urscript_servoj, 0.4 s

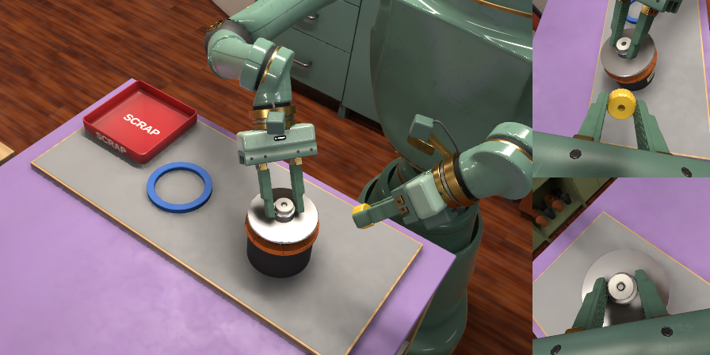R joints 67 25 -48 106 -148 96 -25, 555 -30 129, 36 54 -76, 84 -54 1, 35. L joints 123 49 -111 115 114 -43 157, 520 92 183, 32 -61 -72, -92 -2 -39, 32. Torso joints 275. Base. Camera 1065 325 847, -54 -42 -73, -66 75 6
servoj([1.1756, 0.4442, -0.8410, 1.8425, -2.5775, 1.6719, -0.4368]) # right
rq_move(174) # right
servoj([2.1534, 0.8503, -1.9407, 2.0023, 1.9905, -0.7545, 2.7344]) # left
rq_move(181) # left
set_torso([0.275])
set_base([0.000, 0.000, 0.0000])

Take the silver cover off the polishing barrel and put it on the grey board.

servoj([1.2715, 0.4630, -0.8245, 1.8664, -2.5282, 1.7528, -0.4264]) # right
rq_move(255) # right
servoj([2.1540, 0.8500, -1.9409, 2.0031, 1.9896, -0.7542, 2.7358]) # left
rq_move(204) # left
set_base([0.000, 0.000, -0.0001])
